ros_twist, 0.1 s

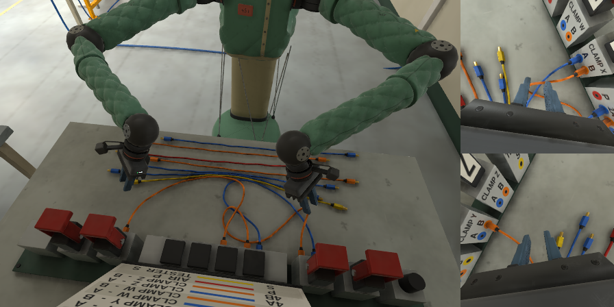R 932 -315 98, 33 -38 -86, -76 -65 -1, 28. L 919 244 98, 29 41 -86, 83 -56 1, 28. Base. Camera 1254 53 764, -59 -8 -81, -15 99 1

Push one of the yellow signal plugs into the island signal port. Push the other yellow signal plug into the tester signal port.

right_twist: {linear: {x: -0.083, y: -0.018, z: -0.017}, angular: {x: 0.03, y: 0.07, z: -0.68}}
right_gripper: {position: 0.031}
left_twist: {linear: {x: -0.088, y: 0.183, z: -0.020}, angular: {x: 0.02, y: -0.01, z: 0.79}}
left_gripper: {position: 0.031}
cmd_vel: {linear: {x: 0.000, y: 0.000}, angular: {z: 0.00}}
